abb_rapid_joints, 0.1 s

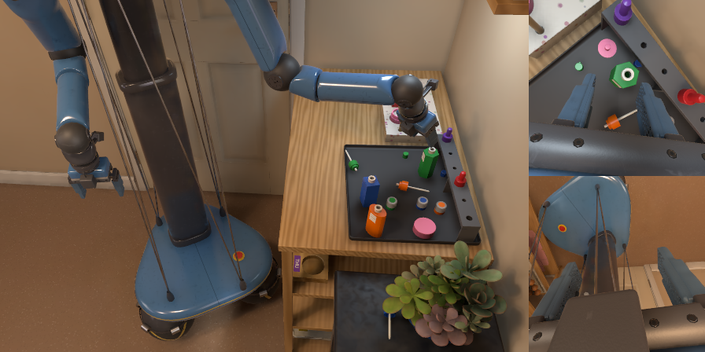R joints 8 -42 128 0 -94 12, 148 -225 920, -14 2 -99, -35 -94 3, 94. L joints 44 17 83 -23 -81 -122, 400 641 977, -5 48 -87, 98 19 5, 50. Torso joints 830. Base. Camera 1098 -107 1821, -65 25 -72, 40 91 -5
T_ROB_R: MoveAbsJ [8.1,-42.0,128.1,0.0,-94.1,12.3], vmax, fine, tool0;
T_ROB_R: g_MoveTo 94.0;
T_ROB_L: MoveAbsJ [43.8,16.7,82.5,-22.9,-81.2,-122.0], vmax, fine, tool0;
T_ROB_L: g_MoveTo 50.0;
Set_torso [830.1];
Set_base [0.0,0.0,0.0];

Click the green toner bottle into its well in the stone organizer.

T_ROB_R: MoveAbsJ [8.1,-42.1,128.2,0.1,-94.0,12.4], vmax, fine, tool0;
T_ROB_L: MoveAbsJ [42.4,18.8,76.4,-24.5,-77.8,-123.9], vmax, fine, tool0;
